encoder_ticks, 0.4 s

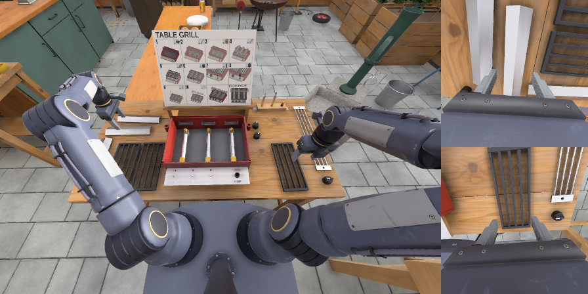R joints 32 2 15 121 -24 54 -5, 323 -334 964, 0 0 -100, 3 -100 0, 68. L joints 24 50 -4 48 -15 73 -113, 573 495 907, 0 0 -100, -100 -1 0, 71. Torso joints 505. Base. Camera 41 -1 1504, 53 -1 -85, -2 -100 0
2408,2066,2217,3425,1771,2658,1993,68,2325,2620,2002,2592,1875,2882,764,71,505,0,0,2048

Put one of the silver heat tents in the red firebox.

2408,2066,2217,3426,1771,2658,1992,68,2340,2670,2001,2629,1870,2794,776,71,505,0,0,2048
